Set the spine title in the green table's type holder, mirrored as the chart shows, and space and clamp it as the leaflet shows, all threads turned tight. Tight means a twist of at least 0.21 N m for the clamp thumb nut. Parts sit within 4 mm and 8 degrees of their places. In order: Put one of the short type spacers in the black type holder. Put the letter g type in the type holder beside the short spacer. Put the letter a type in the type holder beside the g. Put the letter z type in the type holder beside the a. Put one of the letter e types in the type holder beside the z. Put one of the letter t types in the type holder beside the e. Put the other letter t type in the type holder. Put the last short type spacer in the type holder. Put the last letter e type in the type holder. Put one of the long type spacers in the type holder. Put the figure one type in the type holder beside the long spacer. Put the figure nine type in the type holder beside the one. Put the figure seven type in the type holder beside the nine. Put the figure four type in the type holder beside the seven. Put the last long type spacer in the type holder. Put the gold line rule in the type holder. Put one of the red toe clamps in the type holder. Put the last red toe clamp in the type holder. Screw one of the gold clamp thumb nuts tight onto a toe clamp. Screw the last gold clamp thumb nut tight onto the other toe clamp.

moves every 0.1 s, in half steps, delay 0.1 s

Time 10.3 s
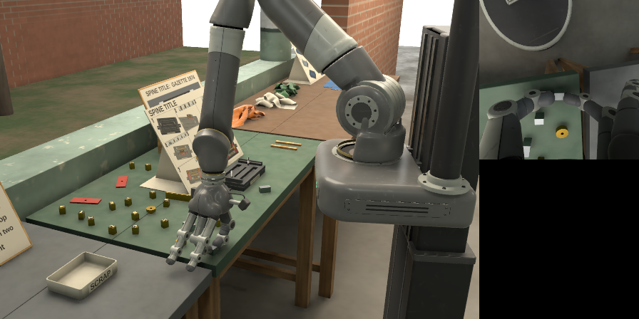C520 R486663523498599487444488418013t500481658i530621660m500517660r470621660e510498538

Rt500504497i500497503m500491495r500497503
Rt500505497i500493506m500491495r500493506
R500498500t500506498i500492506m500491496r500492506
R500482500i500492506m500491496r500492506
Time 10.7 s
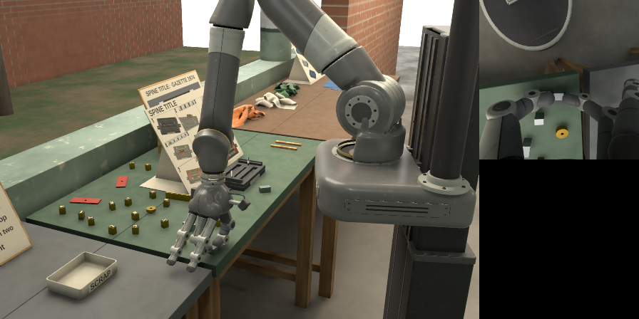C520 R486663523498599487444488418012t500480657i530617664m500516659r470617664e510498538

R500462500500502500500i500492506r500494504
R503444508500510500500t500506497i500492505m500490495r500494504
R505436524500522500500
R506440557500552500500i500498501r500495503
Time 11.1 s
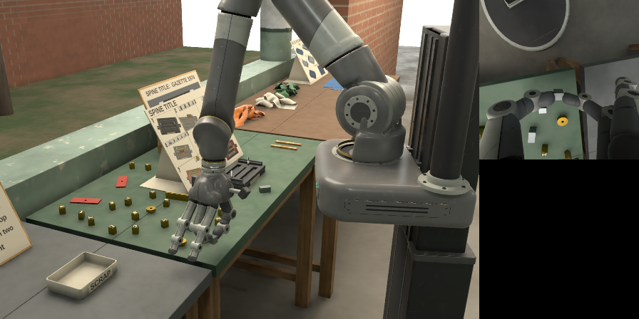C520 R487653524497599488440488421012t500481657i530607671m500516659r470608670e517492536

R510450587498582499500i500496502
R515468602497596501500
R513482606499600502500i500495503r500497502
R513492606499602502500i500495502r500497502
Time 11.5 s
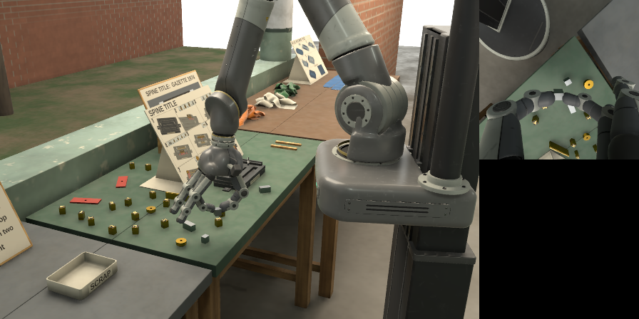C520 R489644544489599491405487472012t500481657i530602673m500516659r470604672e531484538

R512498603502600501500
R513500606502600501500r500500499
R511500605502600501500i500496501r500501499
R512500603502598501500r500499500
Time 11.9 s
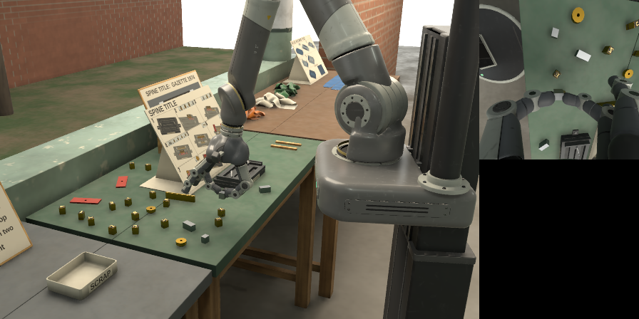C520 R492643567486599501414487548011t500481657i530598675m500516659r470602674e533484540

R510500602502598501500r500496502
R510500604504600500500
R510500604504600500500
R508500603504598500500r500497501
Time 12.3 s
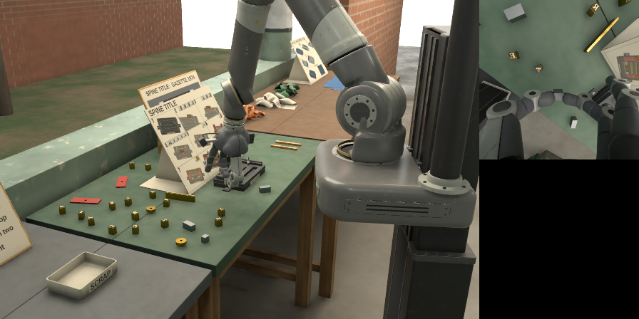C520 R495643591491599512473486595012t500481657i530594676m500516659r470599675e524488539

R510500604503598497500
R509500606503600497500
R506500607505600498500r500498501
R508500608503598497500
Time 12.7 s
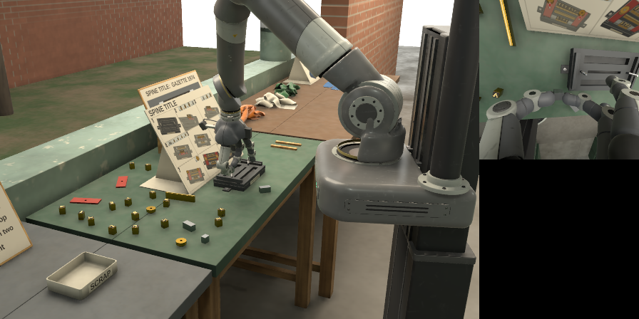C520 R497643615503599516548485587011t500481657i530594676m500516659r470596676e507501536

R509500606503598497500
R510504609503600497500
R511506607503598499500
R511510601503590499500
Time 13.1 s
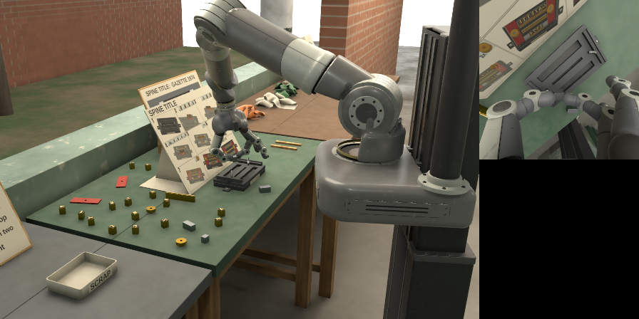C520 R499643639516598509594482528011t500481657i530594676m500516659r470595677e493525543

R510514589503582499500
R507520570502566501500
R506522551502546501500
R504520532502528501500
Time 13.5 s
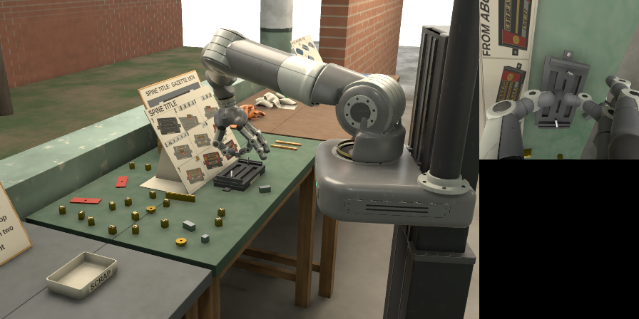C520 R502647656520598499594481472011t500481657i530594676m500516659r470594677e496546562

R501518518502516501500
R501516509502508501500
R500512504
hold
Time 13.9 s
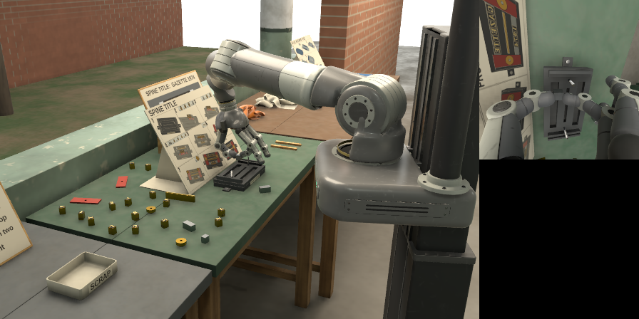C520 R502651660520598497590481461011t500481657i530594676m500516659r470594677e500554568

R500502500
R500500500499500502500
hold
hold
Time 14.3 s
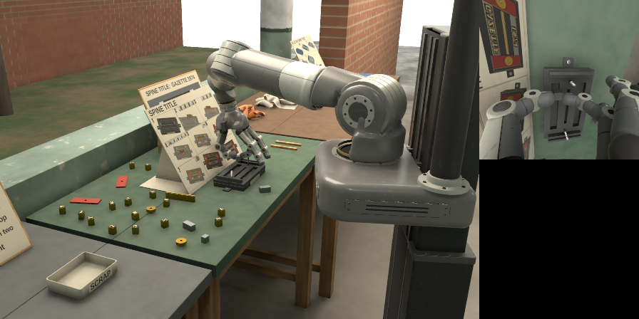C520 R502652660519598497590481461011t500481657i530594676m500516659r470594677e500554568

hold
hold
R500508500501500498500
R500518500
R498520499501498498500
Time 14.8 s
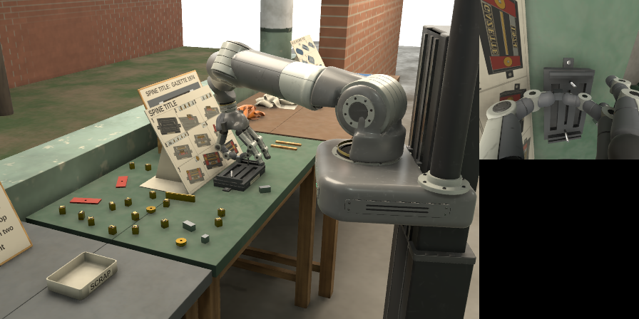C520 R502653660520598497590481461011t500481657i530594676m500516659r470594677e500555569

R500516500
R498512499500500500500
R497508501
R498506499503500508500
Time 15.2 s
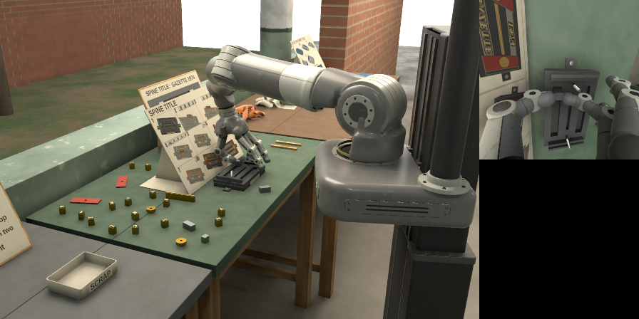C520 R502656660520598498590480461011t500481657i530594676m500516659r470594677e500557569

R503506499507500514500
R506504502506500511500
R504502506502500505500
hold
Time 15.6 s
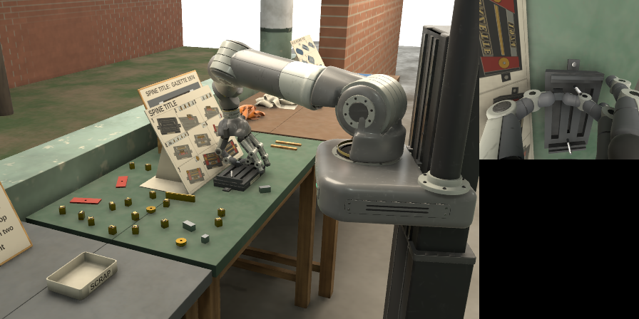C520 R502658661513599501591488461011t500481657i530594676m500516659r470594677e500554568

R502500501
hold
hold
Rt500505498m500493497
